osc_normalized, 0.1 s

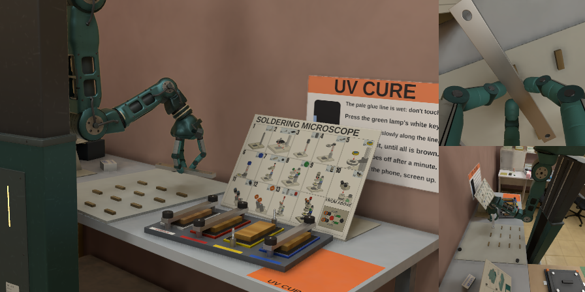R 357 -153 103, 0 1 -100, -44 90 1, 22, tips 0 -16 151, 22 13 153, -14 8 150. Base. Camera -1015 -1041 467, 86 48 -18, 49 -87 2

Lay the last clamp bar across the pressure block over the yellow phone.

[-0.028, -0.142, -0.002, 0.001, -0.006, -0.136, 0.90, 0.000, 0.000, 0.000, 0.000, 0.000, 0.000, 0.000, 0.000, 0.000, 0.000, 0.000, 0.000]
